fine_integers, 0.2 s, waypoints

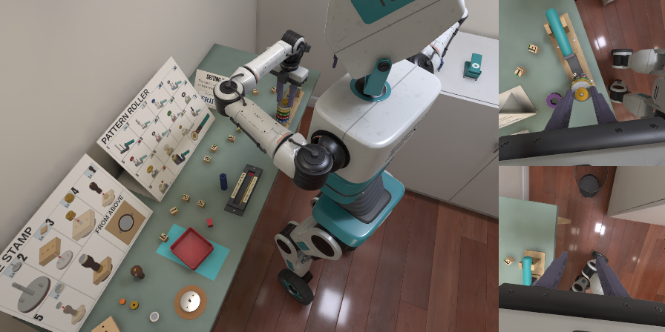R 325 -360 968, 0 0 -100, -92 -39 0, 62. L 386 -79 935, 0 0 -100, -99 -15 0, 39. Base. Camera -157 666 1859, 39 -39 -83, -71 -70 0
32511,-36006,96836,-26152,17396,-31,6166,38592,-7853,93546,23818,-20457,-78,3858,0,0,0

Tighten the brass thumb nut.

32516,-36000,96840,-26156,17389,-18,6166,38594,-7842,93543,27925,-14326,-68,3858,-4,1,0
